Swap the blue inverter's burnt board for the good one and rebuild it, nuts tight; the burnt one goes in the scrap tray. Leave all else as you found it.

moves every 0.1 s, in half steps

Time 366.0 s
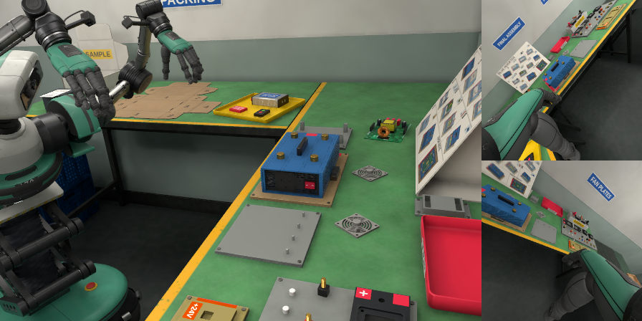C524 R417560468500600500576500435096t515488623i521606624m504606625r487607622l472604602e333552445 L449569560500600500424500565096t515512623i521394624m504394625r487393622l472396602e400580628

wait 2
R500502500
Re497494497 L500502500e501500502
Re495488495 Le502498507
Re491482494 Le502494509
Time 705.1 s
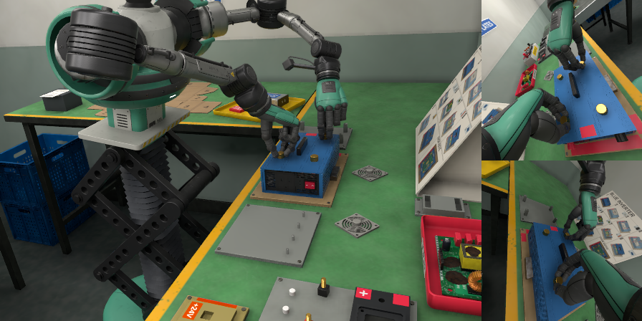C524 R517601482500600499590500543009t516535623i524559625m506559625r490541558l479541552e449521407 L547601506501600500517500599008t517465624i524441625m505442625r491460559l479461554e525531606

R501500498500594500500r499501499l500501499 L502498499502592501500
R502498499500610500500 L502498499501610502500
R502498499501616498500e584520550 L502498499501618502500t499477491r499499499l500499499
R502498499501618498500t500521491m500490495r500501499l500500499 L501498498501620502500
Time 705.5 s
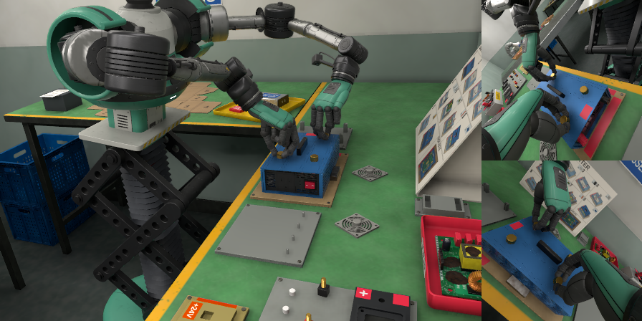C524 R517601483501600500595500470009t516535624i523559625m506558625r490542557l478542551e459530411 L548601506501600500579499561008t516464624i524441625m505441625r490459557l479459552e529538593

R501498498498618499500e592522573 L501498498504618501500e516504382
R501498498500618500500e583522576 L499498498504618501500r500499499l500499499
R501498498499618502500e575492583 L499498498504618501500
R501498498499610502500e561464581 L499498498504610501500
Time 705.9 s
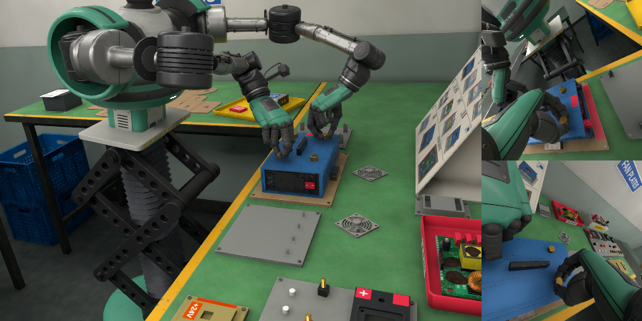C524 R518601483501600500544500410010t515533623i523558625m506558624r490542556l478542551e475533426 L548601506500600499599500485008t515465624i524442625m505441625r490458556l478458551e531538571

R501498498498588501500e544456566 L499498498504590501500
R499498498498560499500e525464544 L498498499502562501500
R499498498500532500500 L498498499502532499500
hold
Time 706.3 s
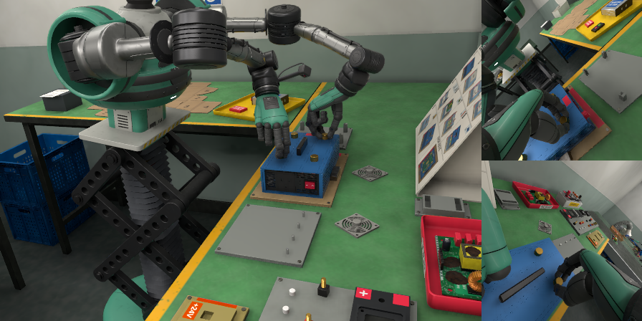C524 R518601483501600499509499400009t515533623i523558625m506558624r490542556l478542551e482526436 L548601506500600500586500450008t514465624i524442625m505441625r490458556l478458551e530537561

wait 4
L496498499
hold
hold
Rt501514496i499493498m500495498e499486502 Lt501485495i498507498m500508497
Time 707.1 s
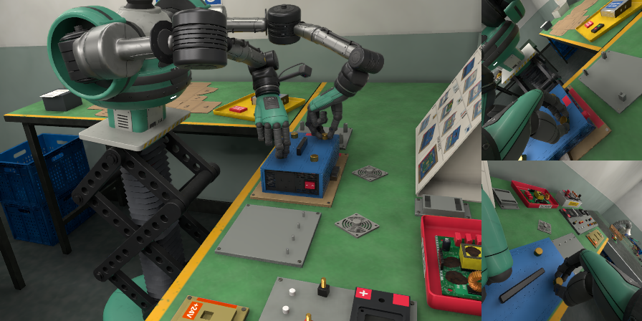C524 R518601483501600499508499400010t515533623i523558625m506558624r490542556l478542551e482527436 L548602506501600500587500450008t514465624i524443625m505441625r490458556l478458551e530537561

Rt500502500i500499500m500499500 L496498499500498500500t500497500i500501500m500501500
R499498498500498500500t500499500i500501500m500501500e499478504 Lt500501500i500499500m500499500
R499498498502494501500t500499500i500502500m500501500e498476506 L498498499500494500500t500501500i500499500m500498500
R498498499500480500500t500499499i500502499m500502499e496476501 L498498499500482500500t500501499i500498499
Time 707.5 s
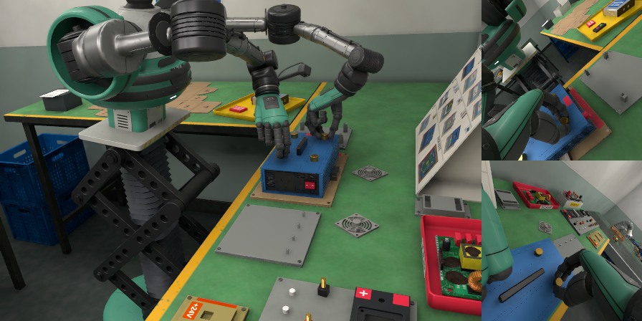C524 R518601482501600500511500401014t515530624i524560625m506559625r490542556l478542551e482523437 L548601506501600500588500453013t515468625i524441625m505439625r490458556l478458551e530537561

R498500499499462502500t500499500i500503500m500503500 L498500499500462500500t500501500i500497500m500497500
R501500498499430502500t500495500i500507500m500507500r500499502l500499502 L498500499498430499500t500507500i500492500m500493500r500501502l500501502
R501500498499402502500t500494500r500499504l500499503 L499500502498402499500t500507499i500491500m501494500r500501504l501502503e509506575
R498498499500386500500t500496500m500505500r500497505l501498506 L501498502498386499500t500504500i499495500l501502506
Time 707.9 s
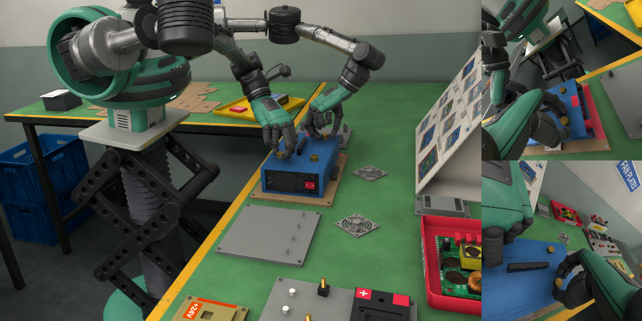C524 R518601482500600499560499420026t515525624i524566625m506566625r490541559l478541553e477518432 L548601506501600501600499503026t515474624i524432625m505433625r490459559l479460554e531539570

R498498501500384500500t500500501i500502500r500499506l501499504 L499496502498382499500m501499500r500501506
R498498499502382501500t500501500l500500503 L498498501498382499500l500500503e491494616
R500498500502382501500t500501500r500501503l500500502 L499498502498382499500r500501504l500500502
R498498499500382500500r500500502e413484439 L499498502498382499500l500500502
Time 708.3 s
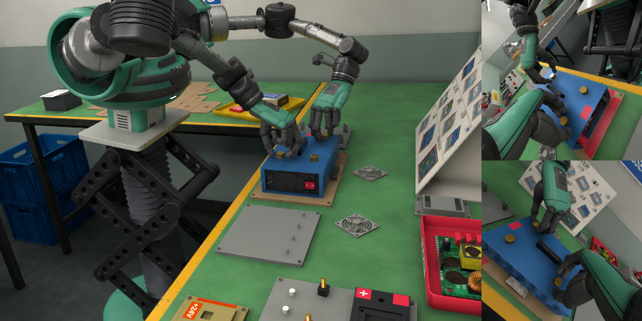C524 R518601482500600499599500489027t515526624i524567625m506568625r490541564l478540558e462515417 L548601506500600501566499575027t514474625i524432625m506433625r490460565l479460558e530538591

R498500499500386500500r500500502 L499496502497384497500r500500502
R500498500502404501500l501500501e453466483 L498498501497404497500e475468568
R502500501502424501500 L498498499496424499500e482462543
R501500502502434501500m501502501 L500500500498436499500
